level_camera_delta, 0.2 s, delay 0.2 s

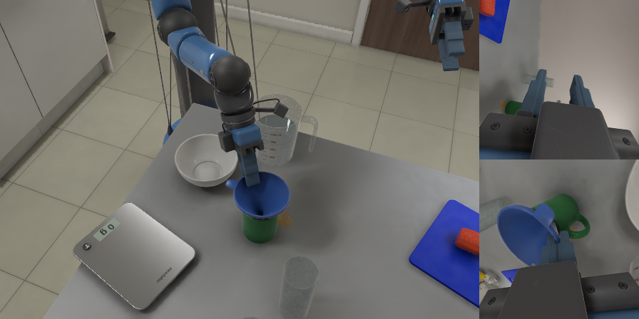R 25 735 588, 19 88 -43, -35 47 81, 5. L 420 530 728, -7 26 -96, -19 -95 -24, 36. Camera 1760, 0 75 66, 100 0 0

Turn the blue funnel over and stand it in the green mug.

R500500500500500500525 L500500500500500500500
